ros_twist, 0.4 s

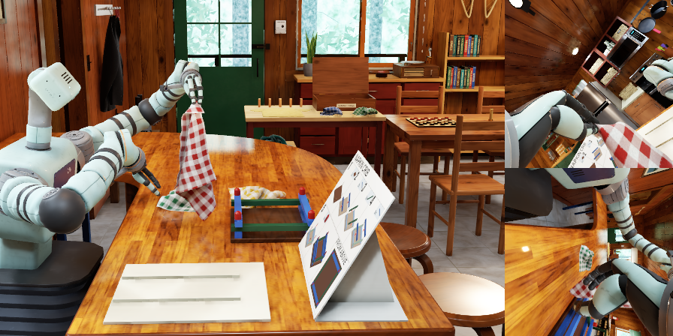R 393 -75 1156, 55 20 -81, -28 96 5, 30, tips 12 18 104, 18 61 105, 3 61 105. L 486 70 1370, 21 -67 -71, -22 68 -70, 0, tips 9 -34 104, 18 -41 105, 1 -41 105. Base. Camera 695 -1695 1626, -3 97 -24, 100 3 0

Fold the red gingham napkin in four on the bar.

right_twist: {linear: {x: -0.006, y: 0.015, z: 0.013}, angular: {x: -0.01, y: -0.22, z: 0.37}}
right_gripper: {position: 0.031}
right_thumb: {thumb_x: 0.000, thumb_y: 0.000, thumb_z: 0.000}
right_index: {index_x: 0.000, index_y: 0.000, index_z: 0.000}
right_middle: {middle_x: 0.000, middle_y: 0.000, middle_z: 0.000}
left_twist: {linear: {x: 0.005, y: 0.001, z: 0.000}, angular: {x: -0.01, y: 0.01, z: -0.21}}
left_gripper: {position: 0.000}
left_thumb: {thumb_x: 0.000, thumb_y: 0.000, thumb_z: 0.000}
left_index: {index_x: 0.000, index_y: 0.000, index_z: 0.000}
left_middle: {middle_x: 0.000, middle_y: 0.000, middle_z: 0.000}
cmd_vel: {linear: {x: 0.000, y: 0.000}, angular: {z: 0.000}}
